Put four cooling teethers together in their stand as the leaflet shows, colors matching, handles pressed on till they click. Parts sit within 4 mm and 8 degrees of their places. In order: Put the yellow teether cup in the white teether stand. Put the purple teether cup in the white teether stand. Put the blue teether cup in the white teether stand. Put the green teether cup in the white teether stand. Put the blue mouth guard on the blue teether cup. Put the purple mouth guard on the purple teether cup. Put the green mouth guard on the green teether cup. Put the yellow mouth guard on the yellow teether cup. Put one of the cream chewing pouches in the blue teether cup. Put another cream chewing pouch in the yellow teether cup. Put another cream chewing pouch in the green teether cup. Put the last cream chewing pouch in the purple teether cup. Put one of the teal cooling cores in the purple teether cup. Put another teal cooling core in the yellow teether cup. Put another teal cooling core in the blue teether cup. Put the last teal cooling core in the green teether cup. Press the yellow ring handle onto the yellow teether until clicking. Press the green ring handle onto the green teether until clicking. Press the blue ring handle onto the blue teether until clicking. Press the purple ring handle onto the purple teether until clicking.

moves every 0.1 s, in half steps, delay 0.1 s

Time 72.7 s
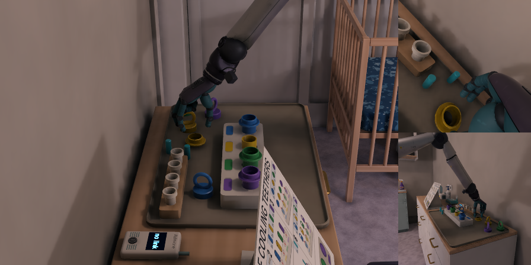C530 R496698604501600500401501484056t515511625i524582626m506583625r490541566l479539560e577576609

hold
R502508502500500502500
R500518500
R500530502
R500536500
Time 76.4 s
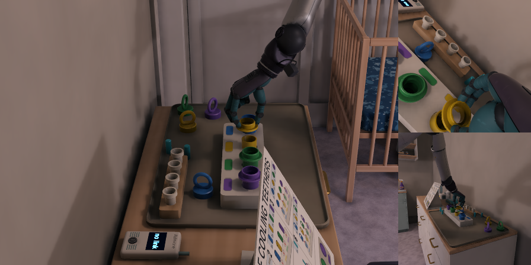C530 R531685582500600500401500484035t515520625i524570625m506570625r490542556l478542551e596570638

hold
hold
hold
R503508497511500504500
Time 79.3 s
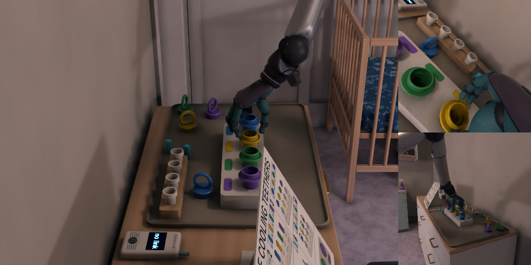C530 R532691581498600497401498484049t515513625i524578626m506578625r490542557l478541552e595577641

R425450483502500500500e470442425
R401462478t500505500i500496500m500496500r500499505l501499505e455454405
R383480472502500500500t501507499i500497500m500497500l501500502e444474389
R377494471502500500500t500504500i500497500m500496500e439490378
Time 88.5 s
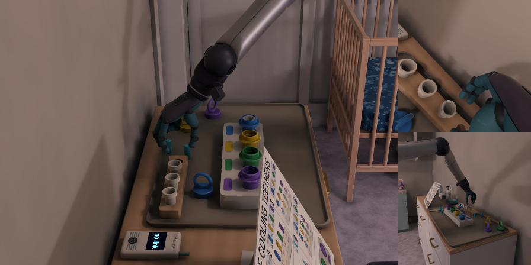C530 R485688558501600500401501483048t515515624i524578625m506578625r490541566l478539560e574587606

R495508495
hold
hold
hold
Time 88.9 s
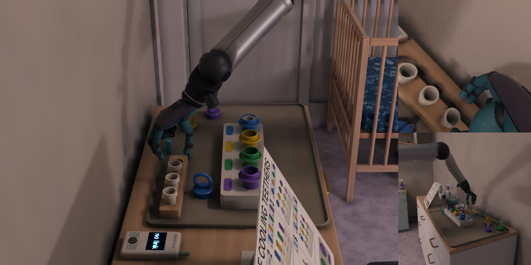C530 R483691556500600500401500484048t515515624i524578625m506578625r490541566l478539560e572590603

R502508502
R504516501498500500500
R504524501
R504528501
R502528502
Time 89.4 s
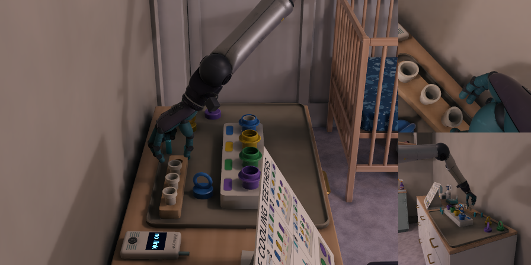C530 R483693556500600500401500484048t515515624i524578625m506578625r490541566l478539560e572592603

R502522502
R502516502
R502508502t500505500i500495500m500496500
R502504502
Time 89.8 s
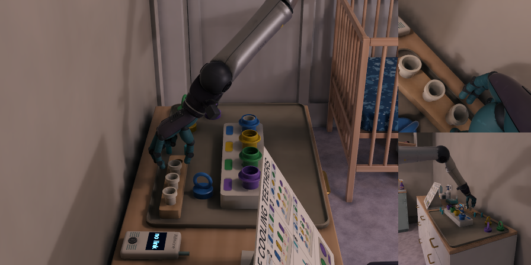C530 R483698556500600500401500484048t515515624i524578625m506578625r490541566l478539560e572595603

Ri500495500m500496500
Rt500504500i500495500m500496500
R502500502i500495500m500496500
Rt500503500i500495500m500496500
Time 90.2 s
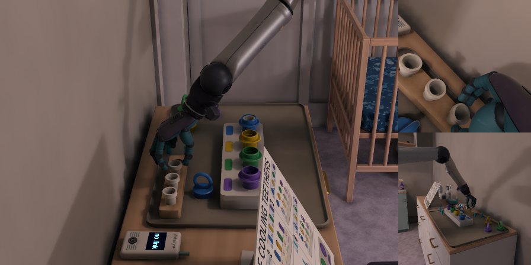C530 R483698556500600500401500484037t515520624i524572625m506573625r490541566l478539560e572596602

Rt500503500i500495500m500496500
Rt500503500i500495500m500496500
Rt500503500i500495500m500496500
Rt500498500i499500500m500496500
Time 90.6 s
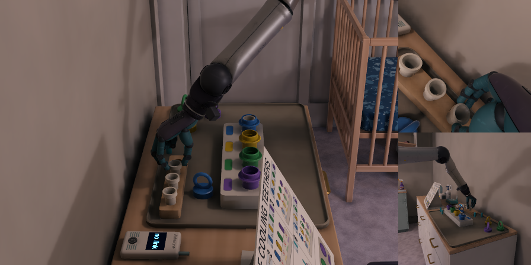C530 R483699556500600500401500484029t515523624i524567626m506568625r490541566l478539560e572596602

Rm500496500
Rt500502500i499497499m501500500
Rt501509499i500495499m500500499r500500499l501501499
Rt501507499m500499499r500500497l501500497
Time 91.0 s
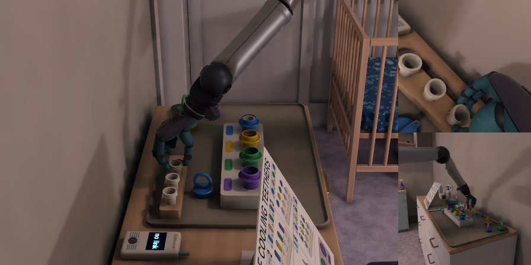C530 R483699556500600500401500484029t515521624i523566625m506565625r490541566l478539560e572596602

Rm500498499
Rt501506499i499495499m500497499r500500497l501500497
Rt501507499i499494499m500497499r500500497l501500497
Rt501508499
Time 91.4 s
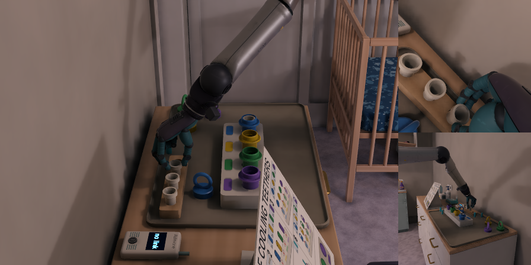C530 R483699556500600500401500484027t515524624i524565625m506566625r490540563l479539557e572596602

Rm500497500r500500497l500500498
Rt501509498i499494498m500496499r500501497l500501498
hold
Rr500501497l500501498
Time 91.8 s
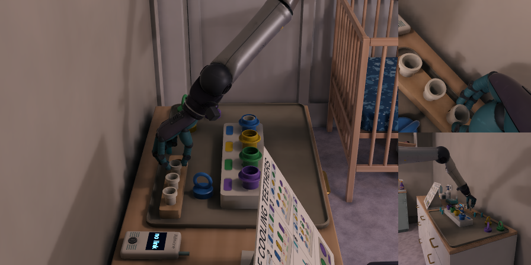C530 R483699556500600500401500484025t515524624i524564626m506565625r490540560l479539554e572596602

R502494502t501509498
R502484502r500501498l500501499
R504468501l500501499
R507444503t501509498i499494499r500501499
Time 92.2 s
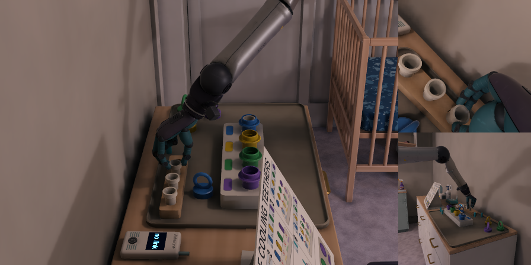C530 R483698556500600500401500484024t515525624i524564625m507564624r490541557l478540552e572595602

R516424507r500501499l500501499
R543418521t501510498
R573424537
R596436549m499496499
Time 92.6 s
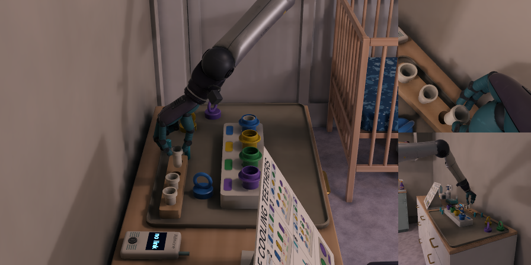C530 R485687557500600500401500484023t515525624i524563626m507564624r490543556l478542551e574585606

R608448555i499493498
R615462557
R617470559t500510498m500497499
R619478560e561444565
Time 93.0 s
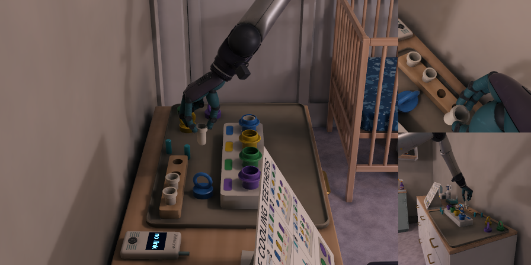C530 R503677566499600500401499484023t515526624i524563626m506563625r490543556l478542551e583566614

R617484559e563462574
R608494555e559480575
R594502545
R568512532
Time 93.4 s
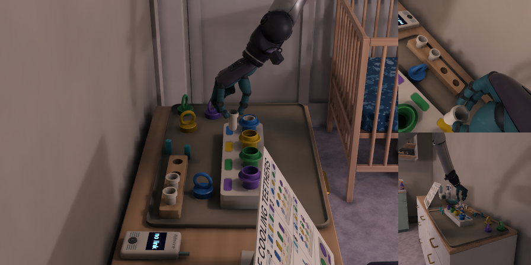C530 R520674575499600500401499484022t515526624i524563626m506563625r490543556l478542551e594558627

R545516521
R524514509
hold
hold
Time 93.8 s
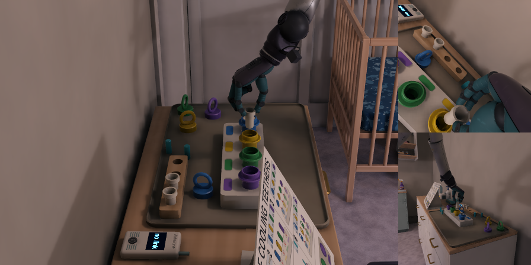C530 R532676581500600499401500484022t514526624i524563626m506563625r490543556l478542551e599560634

hold
R502508502
R500518502
R500528502
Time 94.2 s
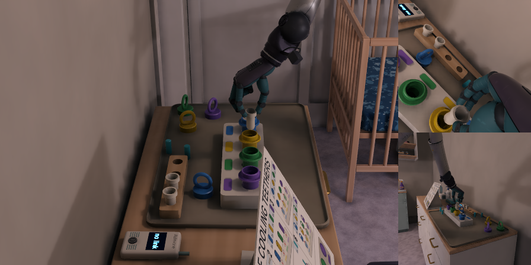C530 R532677581500600500401500484022t514526624i524563626m506563625r490543556l478542551e599560634

R500532500
R502538500
R502540500e485550517
R502538500
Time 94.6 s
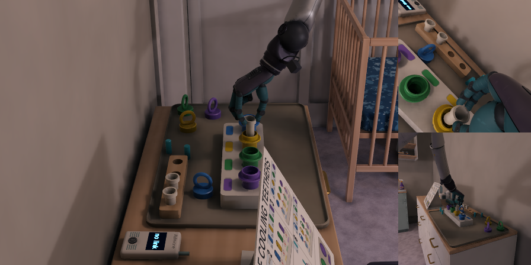C530 R532683581500600500401500484022t514526624i524563626m506563625r490543556l478542551e596566636

R502534500
R502526502
R502518502
hold
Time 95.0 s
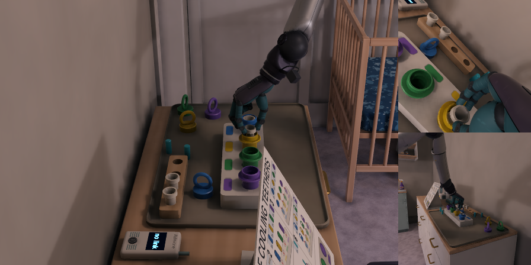C530 R532689581500600500401500484022t514526624i524563626m506563625r490543556l478542551e594573639

R502502500
hold
hold
R502498500t501505499i499497499m500499500
R502496500t501500500i500500501m500499500
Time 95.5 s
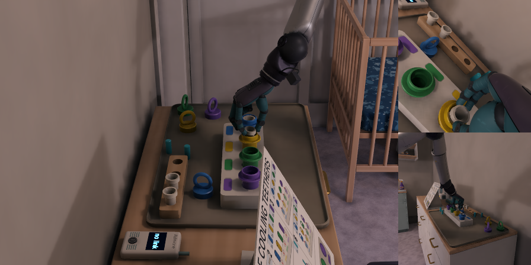C530 R532690581500600500401500484022t514526624i524563625m506563625r490543556l478542551e594574639

Rt500498500i500502500m500502500
R502494500t500496500i500504500m500504500
R497486497500498500500t500490500i500514499m500513500r500499502l500499501
R490476490500496500500t500489500i500515499m500513500r500497503l501498505
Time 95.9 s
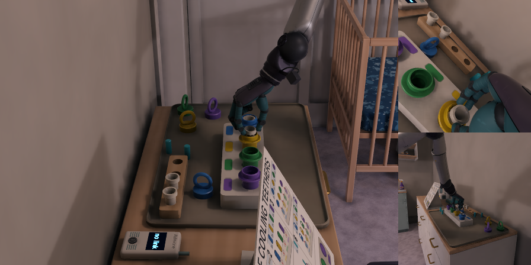C530 R532689581500600500401500484027t515523624i524565626m506565625r490543556l478542551e594574639

R472468475500492500500t500494500i500510499r500498506l500499504
R452468459500488500500i500503500r500499504l501498504e473466442
R430472441500484500500l500499504e460470419
R414480431500484500500r500500502l501499504e449478396
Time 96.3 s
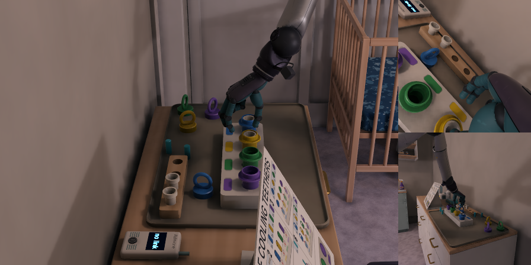C530 R526684576500600499402500478049t515515624i524579625m506578625r490540561l478539555e592569633

R408488424500482502500r500500502
R408494424500482502500r500500502e448484354
R415496430500484502500r500500502l500500501e457500374
R423496437500486502500r500500502e465530434
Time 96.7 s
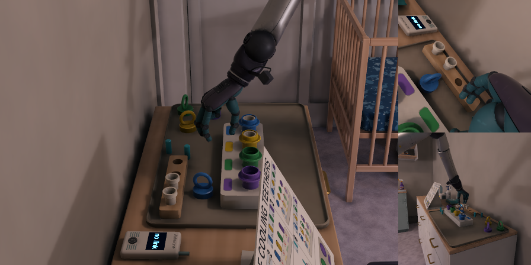C530 R510683564501600500405501468048t515515624i524579625m506578625r490540564l479539559e583565613

R433502445500488502500r500500502e471564496
R429508446500486502500e468596523
R419514438500484502500e464620514
R419520436500484500500e467626497
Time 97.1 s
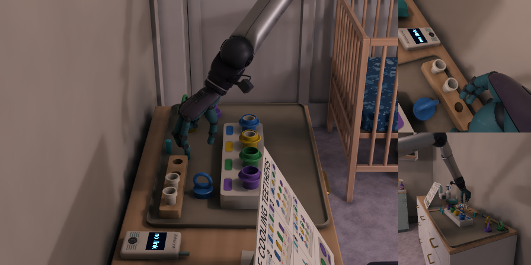C530 R497684553500600500408500460048t515515624i524579625m506578625r490540566l479539559e577574606

R426526440500484500500e470620474
R445528454498488500500e479598470
R465526471498490502500e487576476
R481518486e493550485
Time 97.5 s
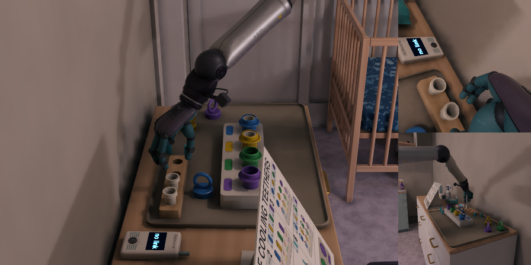C530 R484689542501600500412501452048t515515624i524579625m506578625r490540566l479539559e572594604

R493510495e497532495
hold
hold
hold
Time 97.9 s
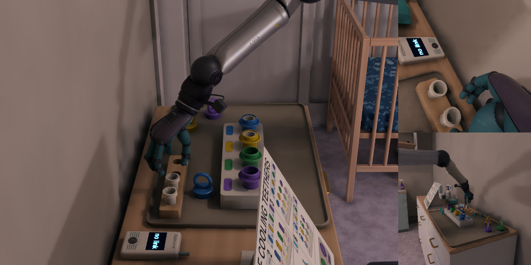C530 R482691541500600500413500451048t515515624i524579625m506578625r490540566l479539559e571601602

R502498502500500500500
hold
R502500502
R504508499
R504516499
R504524501
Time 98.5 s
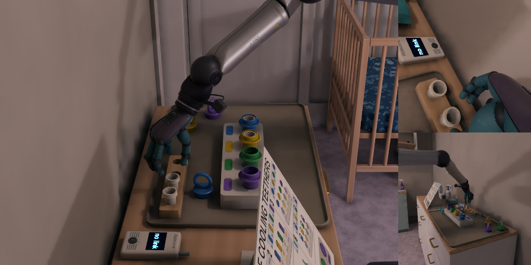C530 R482691541500600500413500451048t515515624i524579625m506578625r490540566l479539559e571601602

R502528502
R502528502e500536498
R502522502e500534500
R503514503e500526502
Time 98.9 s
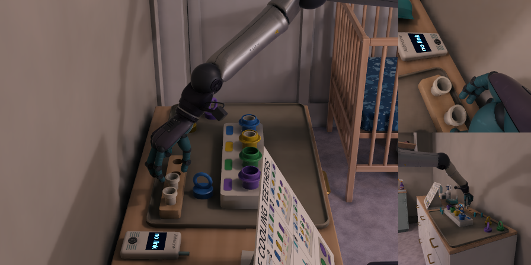C530 R482696541500600500413500450048t515515624i524579625m506578625r490540566l479539559e571605601

Rt500505500i500495500m500496500e500514500
R502504502
Ri500495500m500496500
Rt500504500i500495500m500496500
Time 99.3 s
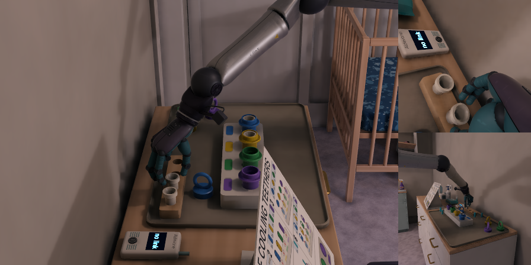C530 R482698541500600500413500451042t515518624i524575625m506576625r490540566l479539559e571608602

Ri500495500m500496500
Rt500503500i500495500m500496500
Rt500504500i500495500m500496500
Ri500495500m500496500
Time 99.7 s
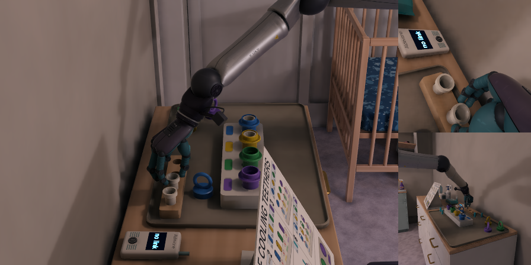C530 R482699541500600500413500451033t515522624i524569625m506571625r490540566l479539559e571608602

Rt500501500i500497500m500496500
Rt500499500i500500499m500496500
Rm500496500
Rt501502500i500498500m500501500
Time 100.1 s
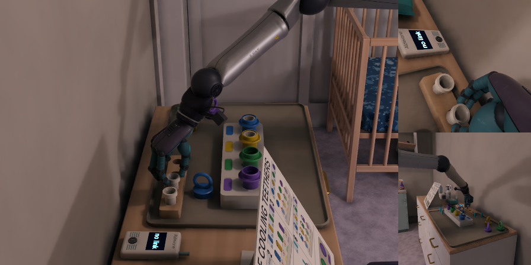C530 R482698541500600500413500451030t515522624i524567626m506567625r490540566l479539559e571608602

Rt501508499i500496500m500500499r500500499l500500499
Rr500500497l501500497
Ri499496499m500498499
R503498503t500506499i499495499m500497500r500500497
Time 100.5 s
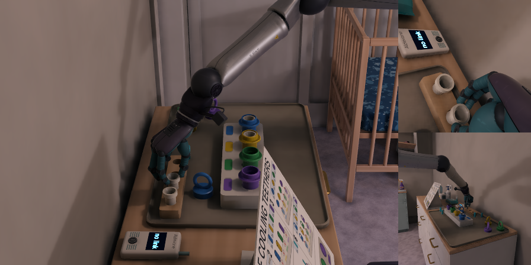C530 R482698541500600500413500451028t515524624i524566626m506567625r490540565l479539558e571608602

Rt500507499r500500497l500500498
Rm500497499l500500498
Rt501509498i499494499m500496499r500500497l500501498
Rr500500497l501501498
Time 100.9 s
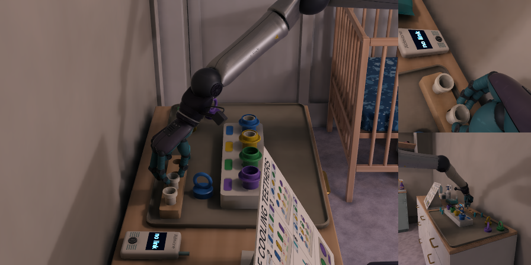C530 R482698541500600500413500451026t515524624i524565626m506566625r491540561l479539555e571608602

Rl501501498
R504488501i499494498r500501498l500501498
R504474501
R502448502
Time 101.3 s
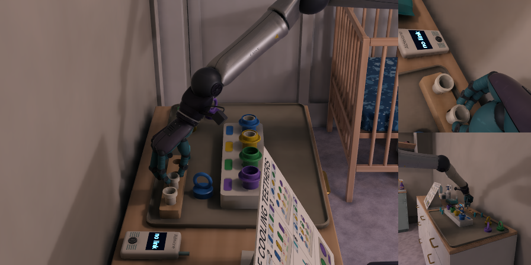C530 R482698541500600500413500451024t515525624i523564625m506565625r491541558l479540553e571608602

R504426501r499501499l500501499
R522410508500502500500
R551410518500504500500
R580422530500506500500t500508499m500497499r500501499
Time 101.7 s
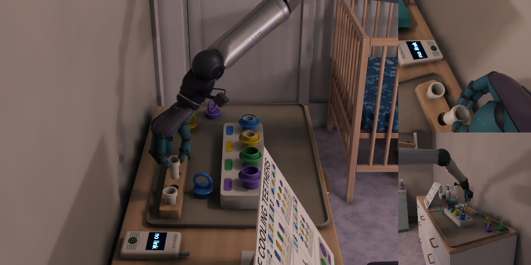C530 R484685542500600500413500451024t515525624i523564625m506565625r490542557l478542552e572600605

R603440539t500509498i500494499m500496499l500500499
R616458543500506498500t500511498r500501499
R622470545500506498500
R626480544500506498500t501512497i499493498m500495498e553402529
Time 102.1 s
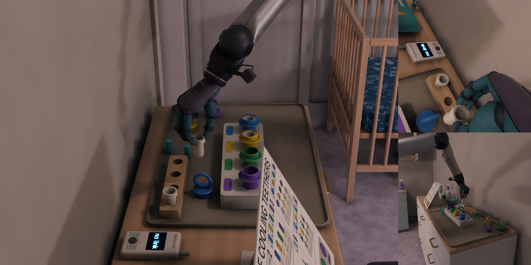C530 R498675547499600500411499454023t514526624i524564625m506564625r490542556l478542551e578578614

R626486545500506498500r500501500e553422536
R617496542e547454547
R604504537500504498500e538482555
R582514527500504498500
